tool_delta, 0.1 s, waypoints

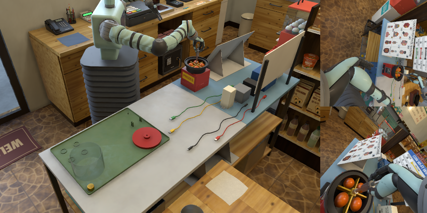R 249 795 1610, 0 100 0, 93 0 37, 10, tips 8 28 103, 21 50 105, 4 51 105. L -8 689 1993, 34 8 -94, -39 -89 -22, 81, tips 13 10 103, 18 -89 104, 3 -90 105. Base. Camera 1063, 0 62 79, 100 -1 0

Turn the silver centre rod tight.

R500500499500500515490t510529486i496484493m500485493 L501500501500499501500m500500500 B500500500
